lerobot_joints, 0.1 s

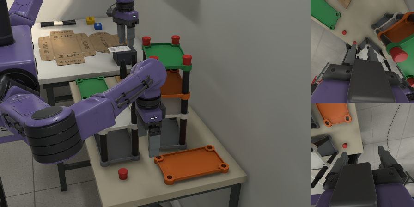R joints 144 74 43 126 70 105 -168, 400 -300 221, 0 0 -100, 0 -100 0, 94. L joints 152 38 41 101 -16 -97 98, 476 209 339, 0 -1 -100, 48 -87 1, 38. Torso joints 708. Base. Camera 137 -1114 821, 29 83 -49, 95 -32 1
{"right_j1.pos": 143.5, "right_j2.pos": 74.2, "right_j3.pos": 43.1, "right_j4.pos": 125.8, "right_j5.pos": 70.3, "right_j6.pos": 105.3, "right_j7.pos": -167.6, "right_grip.pos": 100, "left_j1.pos": 151.8, "left_j2.pos": 37.6, "left_j3.pos": 40.9, "left_j4.pos": 101.4, "left_j5.pos": -16.3, "left_j6.pos": -97.4, "left_j7.pos": 98.0, "left_grip.pos": 40, "t1.pos": 708.0, "forward.pos": 0.0, "left.pos": 0.0, "turn_left.pos": 0.0}

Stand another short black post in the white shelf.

{"right_j1.pos": 143.5, "right_j2.pos": 74.2, "right_j3.pos": 43.1, "right_j4.pos": 125.8, "right_j5.pos": 70.3, "right_j6.pos": 105.3, "right_j7.pos": -167.6, "right_grip.pos": 100, "left_j1.pos": 150.1, "left_j2.pos": 45.8, "left_j3.pos": 37.9, "left_j4.pos": 100.9, "left_j5.pos": -23.0, "left_j6.pos": -99.2, "left_j7.pos": 89.1, "left_grip.pos": 40, "t1.pos": 707.7, "forward.pos": 0.0, "left.pos": 0.0, "turn_left.pos": 0.0}
